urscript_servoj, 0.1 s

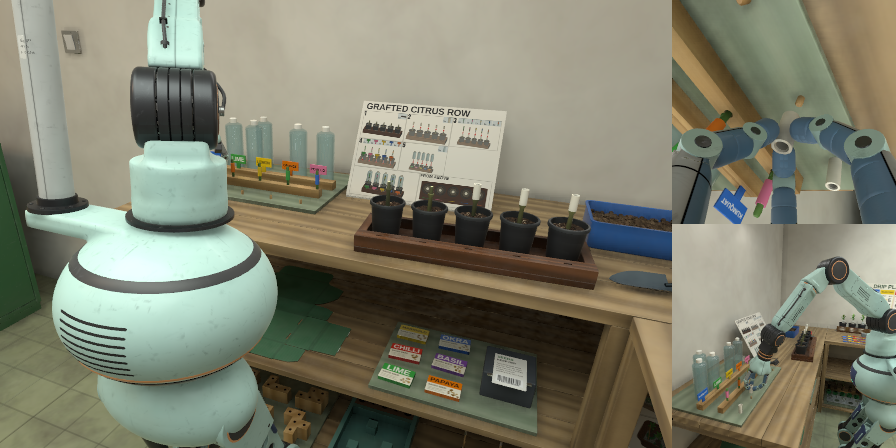R joints -36 47 90 -36 25 -54, 524 337 74, 35 2 -94, -49 85 -17, 11, tips 0 -13 146, 12 7 146, -12 7 147. Torso joints 306. Base. Camera -594 -481 474, 86 33 -39, 36 -93 2
servoj([-0.6349, 0.8203, 1.5776, -0.6330, 0.4342, -0.9494])
rq_move(235)
set_thumb([0.000, -0.013, 0.146])
set_index([0.012, 0.007, 0.146])
set_middle([-0.012, 0.007, 0.147])
set_torso([0.306])
set_base([0.000, 0.000, 0.0000])

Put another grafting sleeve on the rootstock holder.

servoj([-0.6352, 0.8166, 1.5769, -0.6258, 0.4397, -0.9565])
rq_move(255)
set_thumb([0.000, -0.008, 0.144])
set_index([0.006, 0.003, 0.143])
set_middle([-0.005, 0.003, 0.143])
set_base([0.000, 0.000, -0.0001])
